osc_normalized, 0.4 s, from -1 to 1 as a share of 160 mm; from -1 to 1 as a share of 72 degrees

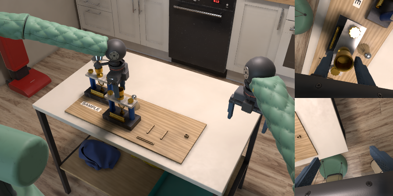R 719 -366 273, 0 0 -100, 0 -100 0, 110. L 688 186 175, 0 0 -100, 97 26 0, 47. Camera -62 -562 1013, 60 48 -64, 60 -80 -3

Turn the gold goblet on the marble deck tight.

[0.000, -0.001, 0.000, 0.000, 0.000, 0.000, -1.00, -0.004, -0.002, 0.003, 0.001, 0.001, -0.005, 0.42]
